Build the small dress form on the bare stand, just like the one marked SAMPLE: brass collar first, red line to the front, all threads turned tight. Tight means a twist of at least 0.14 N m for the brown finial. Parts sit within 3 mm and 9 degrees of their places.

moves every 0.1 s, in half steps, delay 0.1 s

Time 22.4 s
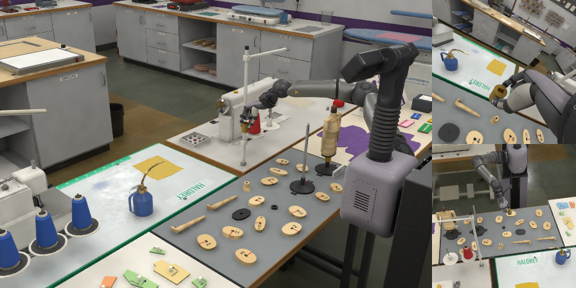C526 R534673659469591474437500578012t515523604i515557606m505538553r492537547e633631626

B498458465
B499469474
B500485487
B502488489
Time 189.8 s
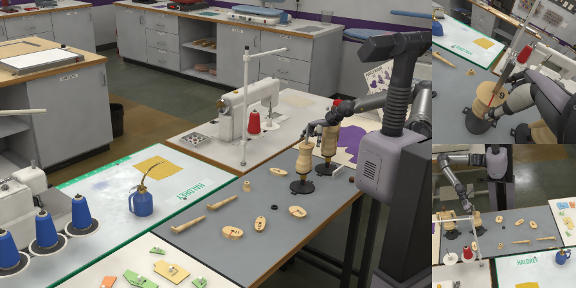C526 R600701680467591474435498576052t513495605i512584605m505537562r491534556e698638654

R514480474508548486500
R513486467508550486500
R513492461506550487500
R512496453506550487500
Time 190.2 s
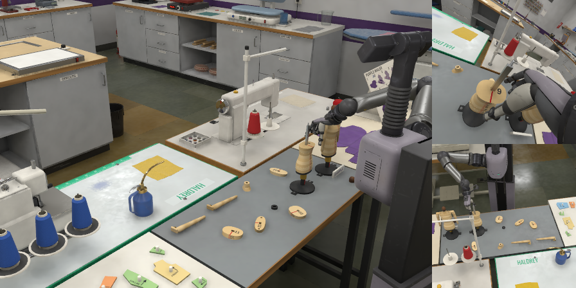C526 R603697676470594487459499591052t513495605i512584605m505537562r491534556e697632652

R511502449504550488500
R509508443505552490500
R505518440503552490500
R501526435502552493500
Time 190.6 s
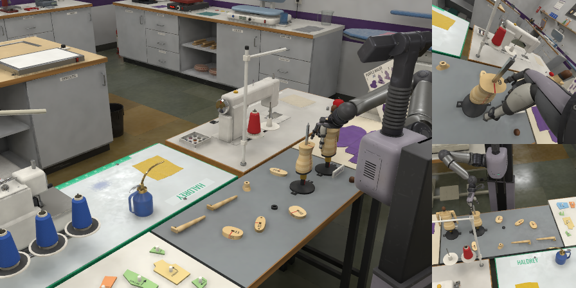C526 R604698670473596496482499598052t513495605i512584605m505537562r491534556e691628653

R495534436500550494500
R488542434499550496500
R479550438500550500500
R472558438499552503500
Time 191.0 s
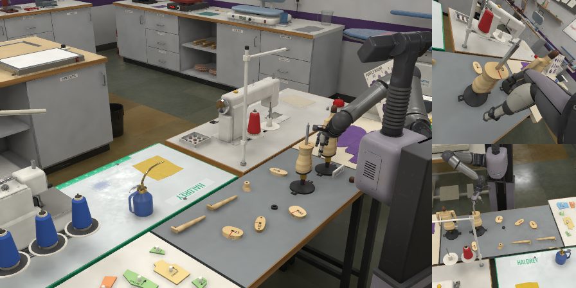C526 R604702660477597504509498600052t513495605i512584605m505537562r491534556e675623654

R465564441500552504500
R461570442500552506500
R459572443503550507500
R459576443505550509500
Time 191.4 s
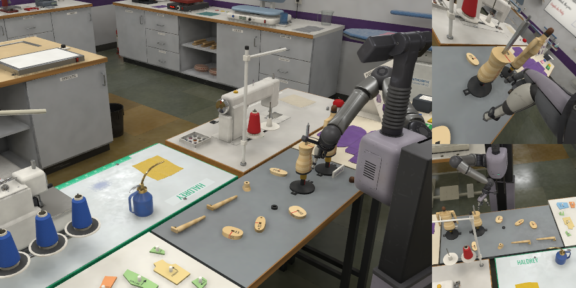C526 R599714651477597511540499592052t513495605i512584605m505537562r491534556e647629655

R459576443506550511500
R459576443506550511500
R459572441506550511500
R460572440508548510500e412588465
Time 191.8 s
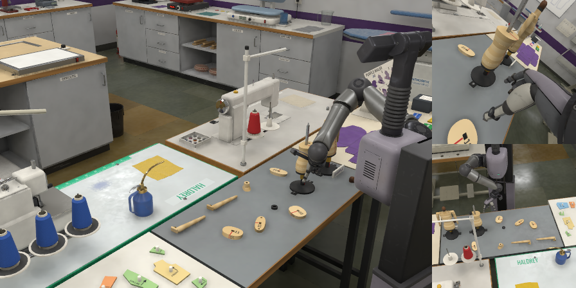C526 R592726643476595520563499577052t513495605i512584605m505537562r491534556e629640652

R461570442511548511500
R464570443510548509500
R466566449510544509500
R470560456509536507500
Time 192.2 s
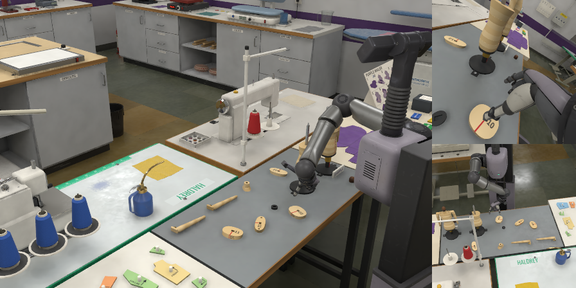C526 R587735635478593530580499561052t513495605i512584605m505537562r491534556e619651647

R479550467507526506500
R488540479503516503500
R493530488503510501500
R498520494
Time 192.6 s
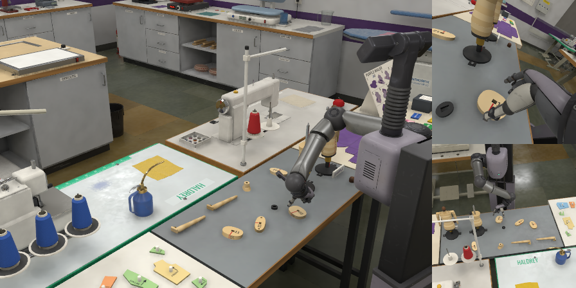C526 R583745630481591537589500546052t513495605i512584605m505537562r491534556e612662640

hold
hold
hold
hold
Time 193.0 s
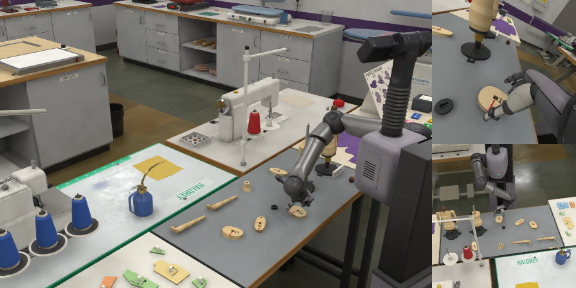C526 R583747629482591538590499544052t513495605i512584605m505537562r491534556e612663639

hold
hold
R502500499
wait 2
R503516501498498501500t500501500i501498500
R503532501t500508502i501491502m500500499r500500499
R503542501500496500500t500501500i500498500m500500501r500499500
R503542501t500508501i500493501m500500499r500500498
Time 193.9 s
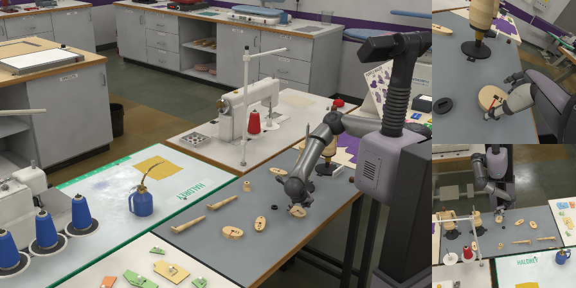C526 R583749629481591538589500545049t513497605i513581606m505537562r491534555e612664639

R500530500t500498499i500502499m500500501r500500501
R500518500t500500499i500499499
Rt500499499i500500499r500500501
Rt500501499i500497499
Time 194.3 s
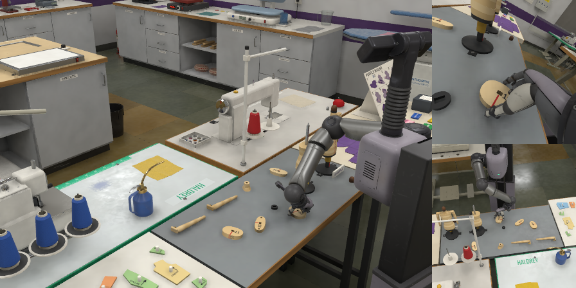C526 R583754630481591538589499546045t513500605i513578606m505537562r491534555e611668638

Rt500503500i500496500
Rt500503500i500495500
Rt500504500i500494500
Ri500495500
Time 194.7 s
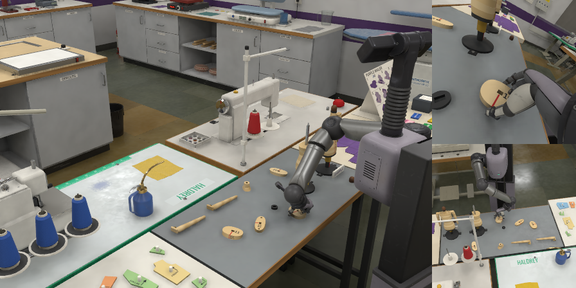C526 R583755630481591538589500546039t513503605i513573605m505537563r491534556e611668638

Rt500501500i500498500
Rt500509500i500490500m500500498r500500498
Rt501518499i502482498m500500497
Rt501522499i502479497r500500497
R500496500m500500497
R501476504498496501500t501523498i501478496m500500497r500500498
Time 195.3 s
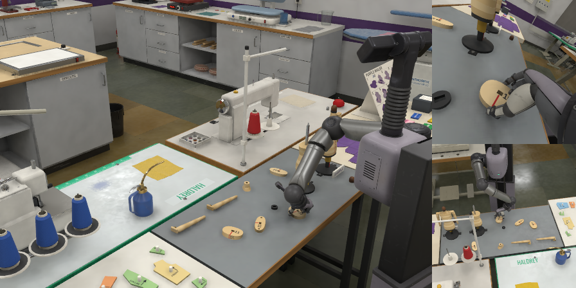C526 R583755630481591538589500546036t513504605i513570605m505537560r491534553e611668638

R502452510497488499500r500500498
R503428520495476498500m500500497r500500498
R503414531494466496500
R503412537492458495500i503478496m500500498r500500498
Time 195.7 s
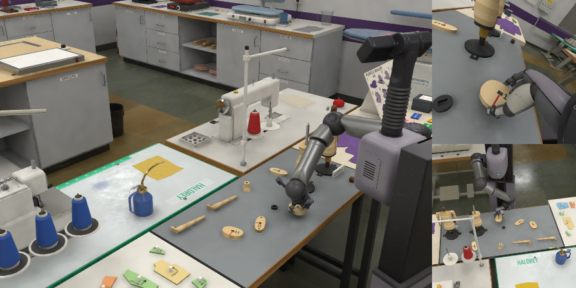C526 R583747632479591535585500553036t513505605i512569605m505537556r491534551e614659642

R505412541491454493500m500500498r500501498
R505416543492450490500
R505414543493450492500
R505414543495450491500m500501498r500501498
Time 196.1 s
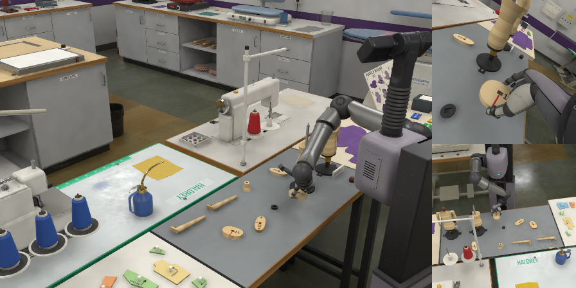C526 R584736637475593525572500570036t513504605i513569605m505537554r491535549e620649647

R505412543495450491500
R505412541497450493500
R505410541497450493500
R507410540498448494500
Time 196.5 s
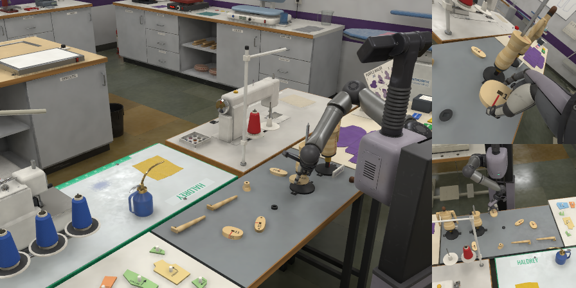C526 R585722644474595515550500586036t513504605i513569605m505538553r491536547e631636651

R507410542500448496500
R509410541500448496500
R509412541501448497500e615460510
R508412540499450498500
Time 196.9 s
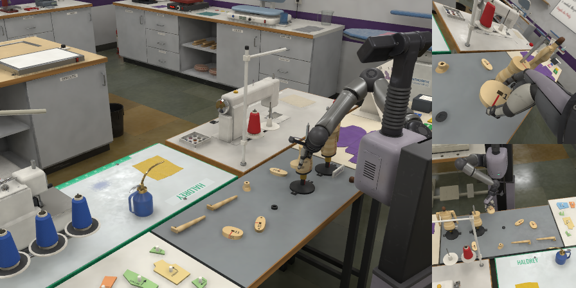C526 R586707651473596506521500598036t513504605i513569605m505538552r491536547e651623653

R508412540500448500500
R508412540500448500500
R510412539503448501500
R510414539501448504500
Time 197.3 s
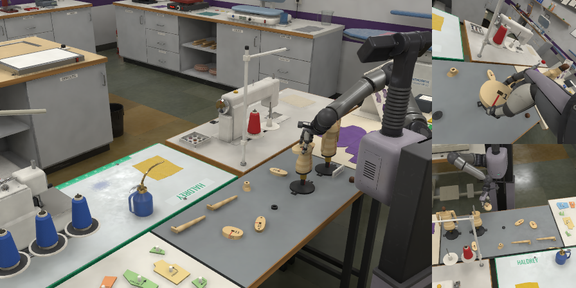C526 R587693657473596498493500600036t513504605i513569605m505538552r491536547e669621653

R513418540501448504500
R514426542500450506500
R517434545498450507500
R518446549497450510500
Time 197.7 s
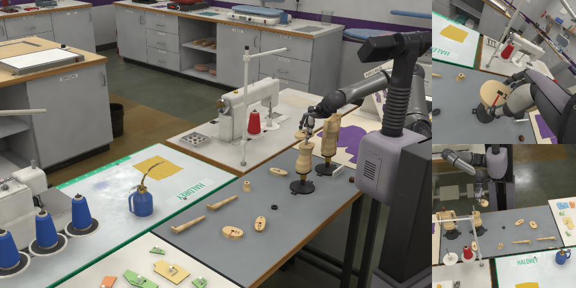C526 R589682663473596492469500595036t513504605i513569605m505538552r491536547e682622653

R522456552495450510500
R523470555493450511500
R526482557492452512500
R525492555492456512500
